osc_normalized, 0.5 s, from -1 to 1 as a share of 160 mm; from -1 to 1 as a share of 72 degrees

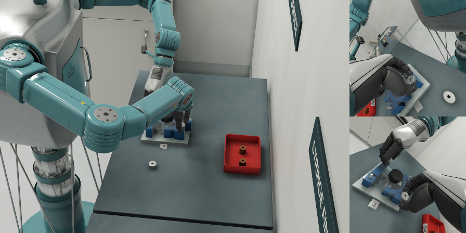R 473 -44 72, 0 0 -100, 13 99 0, 28, tips 14 25 124, 24 67 125, 6 68 126. L 370 46 72, 0 0 -100, 19 98 0, 27, tips 16 -26 124, 25 -68 126, 7 -68 126. Base. Camera 600 -1296 1062, -9 79 -61, 99 12 0

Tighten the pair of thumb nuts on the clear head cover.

[0.005, 0.002, 0.000, 0.000, 0.001, 0.623, 0.41, 0.000, 0.000, 0.000, -0.006, 0.006, 0.000, 0.006, 0.008, 0.000, -0.009, -0.001, -0.004, 0.006, 0.000, 0.620, 0.41, -0.008, 0.008, -0.002, -0.006, -0.001, 0.000, 0.000, 0.000, 0.000, 0.000, 0.000, 0.000]
